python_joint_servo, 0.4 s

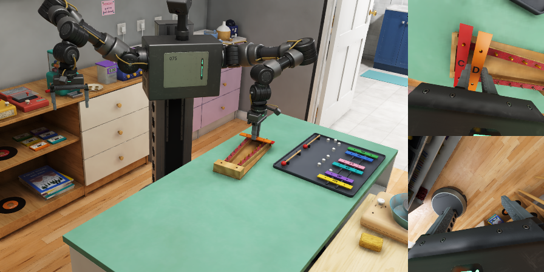R joints -1 128 1 117 -70 33 124, 350 -528 1027, 0 0 -100, 0 -100 0, 110. L joints 111 38 -117 129 -69 4 41, 419 253 848, 0 0 -100, 68 -73 0, 24. Torso joints 631. Base. Camera 1994 -528 1688, -85 29 -44, 30 95 5
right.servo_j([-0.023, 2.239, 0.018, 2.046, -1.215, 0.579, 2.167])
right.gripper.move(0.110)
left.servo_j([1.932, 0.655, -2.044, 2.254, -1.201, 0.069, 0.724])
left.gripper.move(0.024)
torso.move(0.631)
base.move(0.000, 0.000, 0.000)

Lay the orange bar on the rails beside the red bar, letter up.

left.servo_j([1.907, 0.652, -2.050, 2.247, -1.195, 0.043, 0.718])
left.gripper.move(0.000)
